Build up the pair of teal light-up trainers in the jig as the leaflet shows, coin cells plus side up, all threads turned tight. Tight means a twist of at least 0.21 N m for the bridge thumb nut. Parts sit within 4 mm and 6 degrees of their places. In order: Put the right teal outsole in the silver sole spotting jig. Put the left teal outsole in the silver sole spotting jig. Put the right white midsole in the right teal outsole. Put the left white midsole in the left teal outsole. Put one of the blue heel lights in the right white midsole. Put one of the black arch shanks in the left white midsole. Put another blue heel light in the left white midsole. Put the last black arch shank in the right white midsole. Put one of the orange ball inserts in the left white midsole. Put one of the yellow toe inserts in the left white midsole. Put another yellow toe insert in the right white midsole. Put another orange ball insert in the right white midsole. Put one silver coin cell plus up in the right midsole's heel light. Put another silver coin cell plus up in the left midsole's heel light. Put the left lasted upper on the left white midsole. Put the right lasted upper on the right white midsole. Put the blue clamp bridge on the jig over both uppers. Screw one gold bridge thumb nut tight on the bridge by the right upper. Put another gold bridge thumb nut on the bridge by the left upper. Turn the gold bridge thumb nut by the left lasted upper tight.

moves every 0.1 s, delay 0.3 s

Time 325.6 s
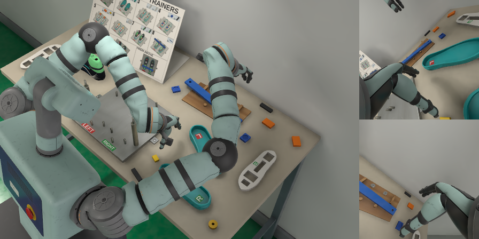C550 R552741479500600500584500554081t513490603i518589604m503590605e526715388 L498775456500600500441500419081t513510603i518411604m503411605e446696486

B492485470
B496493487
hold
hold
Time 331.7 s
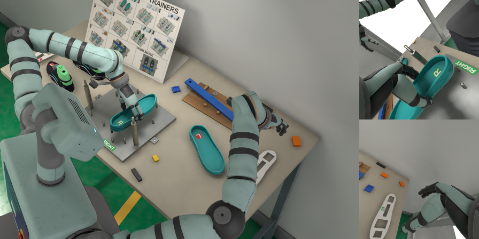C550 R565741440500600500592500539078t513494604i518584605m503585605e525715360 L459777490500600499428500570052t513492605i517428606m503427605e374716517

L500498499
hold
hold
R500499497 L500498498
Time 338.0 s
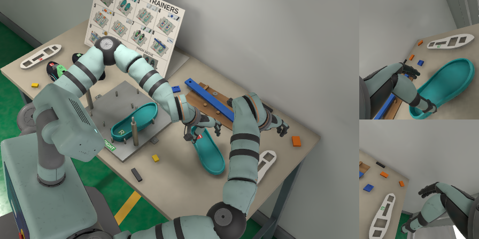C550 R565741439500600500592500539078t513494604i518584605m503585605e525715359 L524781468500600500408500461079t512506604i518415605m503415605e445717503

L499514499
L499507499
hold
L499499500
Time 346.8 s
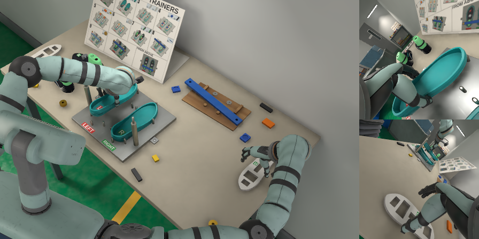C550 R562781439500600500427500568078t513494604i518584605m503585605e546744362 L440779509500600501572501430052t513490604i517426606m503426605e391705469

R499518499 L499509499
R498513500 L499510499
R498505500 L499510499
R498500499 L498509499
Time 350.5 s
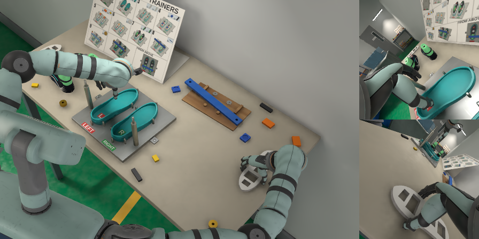C550 R562793439500600500427500568065t513501604i518578605m503579605e545749361 L440760508500600506571504430049t513492604i517431605m503430605e388695465

Rt500506500i500497500m500499500 L448491494499518500500t500497500i500504500m500505500e433499507
Rt500512500i500493500m500497500 L444507494499520501500t500497500m500503500e429511507
R498496499t500516500i500490501m500495500 L445517494499520501500t500499500e432519503
R499488499 L446522493498519501500t501494498i500504499m500502499
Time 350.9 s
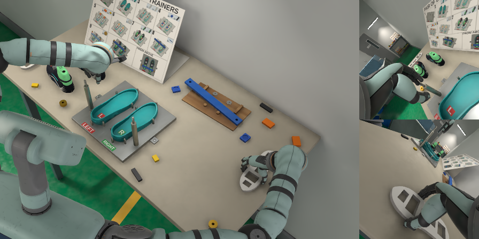C550 R562793439500600500427500568062t513503604i518577605m503577605e545749362 L424747507502600505556503417025t512480605i517441605m503443605e365688465

R498479501500502499500t501516499i500489500m500494499 L446522493498519501500t500499500i500501500m500501500
R490473507500511499500t501515499 L446521493499519501500t500495499i500503500m500502500
R482470514500522500500 L446521493499519501500t500501501i500499501m500500501
R477474518501528500500 L446521493498519501500t500497500i500502500m500501500
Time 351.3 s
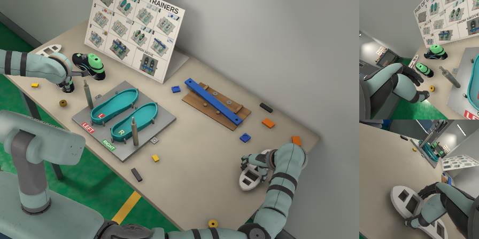C550 R562788439500600500428500569059t513505605i518576606m503577605e546747361 L400757504502600503528502404019t513476604i517445605m504444605e334698463

R475479520501531500500 L448521494498519501500t500502500i500499500m500499500
R474482522501533500500 L456524495499516501500t500502500
R474483523501533500500 L465527495500512501500
R474483522501533501500 L479524497500507500500
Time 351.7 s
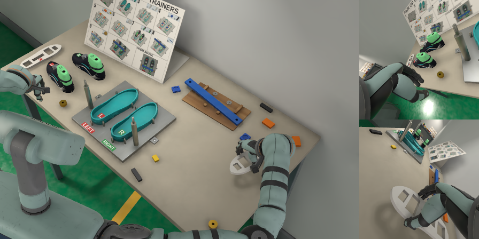C550 R553778447501600499460501592059t513504604i518575605m503576605e546740356 L377766501501600501499501400018t513475604i517446605m504445605e308712448

R474482522501533501500 L492518499499503500500
R475482522501533500500 L498509499
R475482522501533500500 L500501499500500500500
R474481522501533500500
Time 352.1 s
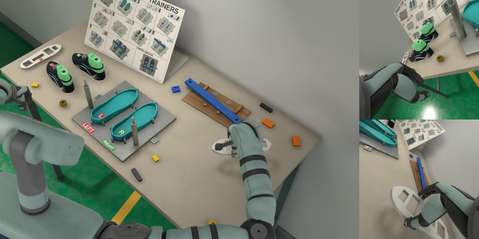C550 R541771457500600499510501600059t513504604i518575605m503576605e546734361 L367777500500600500486500401021t513478604i517444605m503444605e301716439

R474481521501533499500
R474481521500533499500
R474482522500533500500
R474482522500533500500
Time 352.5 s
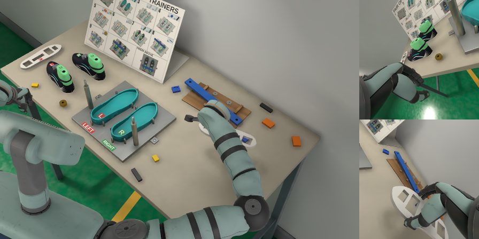C550 R530763467500600500557500582059t513504604i518575605m503576605e542730378 L367778500500600500486500401021t513478604i517444605m503444605e301716439

R474482521500533500500
R474482521500533500500
R474482521500533499500
R476483519500531499500
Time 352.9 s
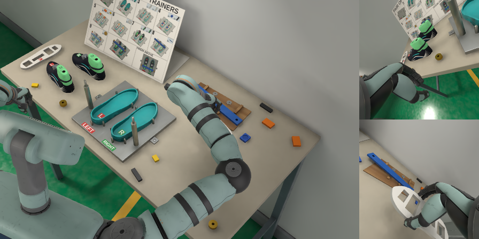C550 R519756478500600500590500544059t513504604i518575605m503576605e530720399 L367778501500600500486500401021t513478604i517444605m503444605e301716439

R479485517500527500500e445479531
R484488512501520500500e453483522
R490490506502512499500e468491514
R496495501501506499500e483498507 Le501501502
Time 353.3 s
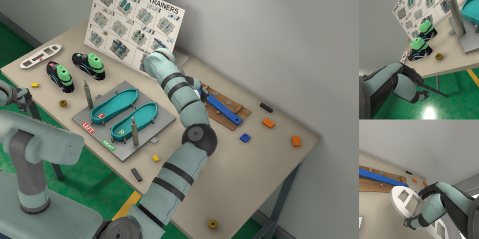C550 R509749487500600499600500498059t513504604i518575605m503576605e507709416 L367778501500600500486500401021t513478604i517444605m503444605e301716439

hold
hold
hold
R500498498
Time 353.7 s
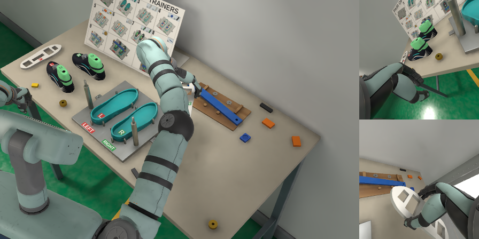C550 R506747489501600500599499486059t513504604i518575605m503576605e499706419 L367778500500600500486500401021t513478604i517444605m503444605e301716439

hold
L501498498
hold
L501498498
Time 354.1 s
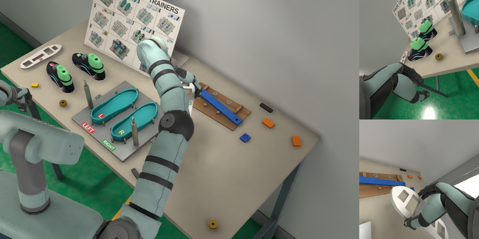C550 R506747489501600500599499486059t513504604i518575605m503576605e498706419 L367778500500600500486500401021t513478604i517444605m503444605e301716439

hold
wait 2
B500504498
Rt502516499i499491500m500495500 B500511493
B500519487
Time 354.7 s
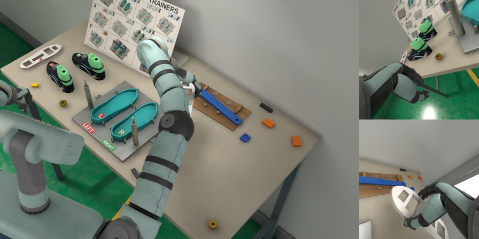C550 R506747489501600500599499486059t513504604i518575605m503576605e499706419 L367778500500600500486500401021t513478604i517444605m503444605e301716439

B501526483
R497498500500500500500 B501534479
B501541474
B501547469
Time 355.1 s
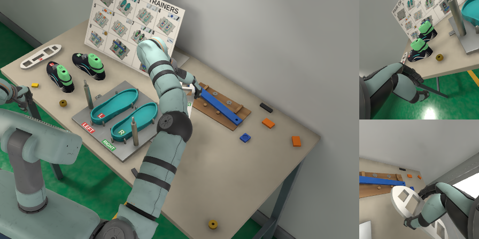C550 R505747489501600500599499483059t514504604i518576605m503576605e494706419 L366778504500600500483500401021t513478604i517444605m503444605e297716446

B502552466
Rt499515499i499490500 B502557463
B502561461
B503564459
